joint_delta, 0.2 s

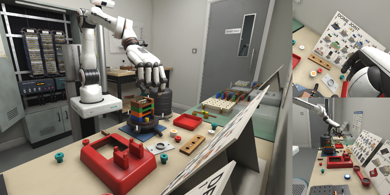R joints -1 3 106 -6 36 -14, 663 36 204, 5 1 -100, 100 5 5, 43, tips 24 23 166, 24 115 171, 8 61 125, -14 57 94, -31 55 85. Torso joints 465. Base. Camera 1123 -361 361, -74 61 -29, 63 77 1

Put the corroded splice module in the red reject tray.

R500500500500500500584t500464509i507531507m500577553r500500500l500500500
